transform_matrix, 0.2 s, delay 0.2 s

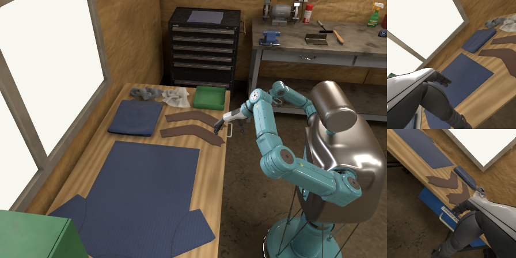R 367 -439 907, 0 0 -100, 100 0 0, 96, tips 15 -12 123, 21 106 124, 4 106 125. L 525 -6 1134, 0 0 -100, -100 0 0, 96, tips 15 12 123, 21 -106 124, 4 -106 125. Base. Camera 563 1003 1979, 9 -76 -64, -99 -13 1
right matrix: 0.000 1.000 -0.001 0.367 1.000 0.000 -0.001 -0.439 -0.001 -0.001 -1.000 0.907; gripper: 0.096; thumb: 0.015 -0.012 0.123; index: 0.021 0.106 0.124; middle: 0.004 0.106 0.125
left matrix: 0.000 -1.000 0.000 0.525 -1.000 0.000 -0.001 -0.006 0.001 0.000 -1.000 1.134; gripper: 0.096; thumb: 0.015 0.012 0.123; index: 0.021 -0.106 0.124; middle: 0.004 -0.106 0.125
base: 0.000 0.000 0.000

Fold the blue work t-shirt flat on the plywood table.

right matrix: 0.000 1.000 0.000 0.375 1.000 0.000 -0.001 -0.434 -0.001 0.000 -1.000 0.907; thumb: 0.015 -0.011 0.124; index: 0.021 0.105 0.125; middle: 0.004 0.104 0.125
left matrix: -0.004 -1.000 0.000 0.525 -1.000 0.004 -0.001 0.001 0.001 0.000 -1.000 1.130; thumb: 0.015 0.011 0.124; index: 0.021 -0.105 0.125; middle: 0.004 -0.104 0.125
